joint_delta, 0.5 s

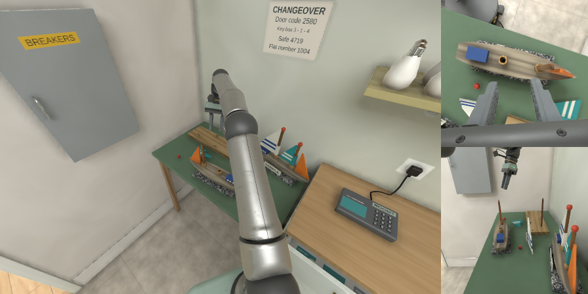R joints 9 54 -1 40 10 105 26, 656 -70 1139, -29 21 -93, 57 82 0, 38. Torso joints 588. Head -19 41. Camera 12 124 1607, 71 -24 -66, -32 -95 0

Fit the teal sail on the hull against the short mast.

R509599511433668406891500 E500500
